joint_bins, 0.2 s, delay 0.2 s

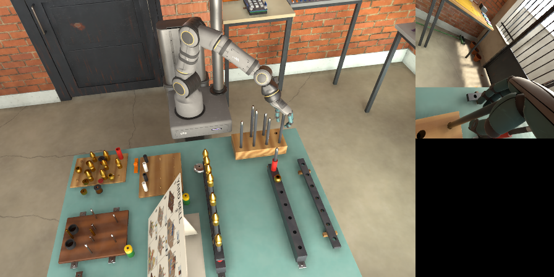R joints -47 6 9 113 -21 28 32, 327 367 170, -2 0 -100, 77 64 -1, 27, tips 12 20 105, 20 59 106, 5 60 105. Torso joints 550. Base. Camera 1207 -4 1070, -68 5 -73, 12 99 -5

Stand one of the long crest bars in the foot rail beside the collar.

128 128 128 128 128 128 128 31 128 130 128 128 125 128 128 125 128 128 128 128 128
